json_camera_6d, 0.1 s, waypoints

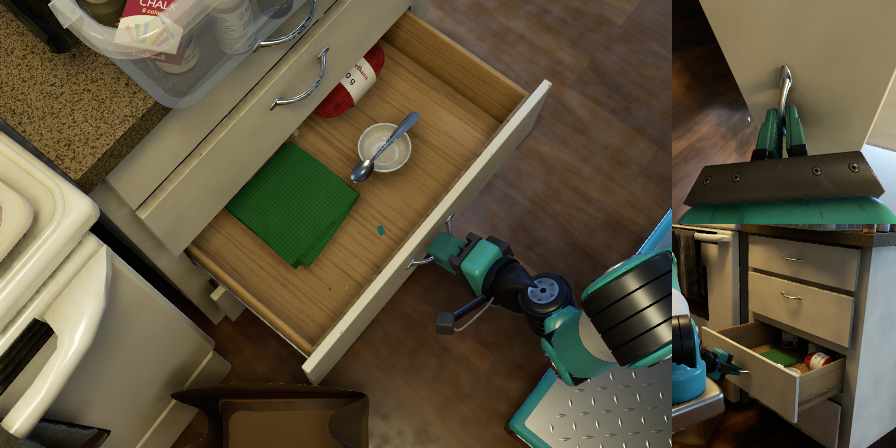R 157 37 1145, -64 -37 67, -42 -56 -71, 9. Camera 1171, -4 -31 -95
{"arm": {"position": [0.157, 0.037, 1.145], "rotation": [-0.639, 0.741, -0.206, -0.419, -0.560, -0.714], "gripper": 0.009}}

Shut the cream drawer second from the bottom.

{"arm": {"position": [0.136, 0.026, 1.150], "rotation": [-0.645, 0.733, -0.215, -0.412, -0.571, -0.710], "gripper": 0.000}}
